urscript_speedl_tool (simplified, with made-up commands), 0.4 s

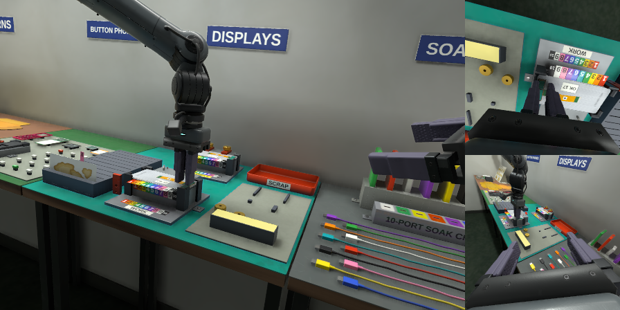R 241 66 390, -45 26 85, 76 -38 52, 94. L -88 237 656, 0 100 0, -94 0 35, 16. Base. Camera 316, 3 25 97, 99 -10 0

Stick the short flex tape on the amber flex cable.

right: speedl(in_tool([0.000, 0.000, 0.000, 0.00, 0.00, 0.00]), a=5)
right: rq_move(0)
left: speedl(in_tool([0.004, 0.003, 0.030, 0.00, 0.00, 0.00]), a=5)
left: rq_move(254)
set_base([0.000, 0.000, 0.000])
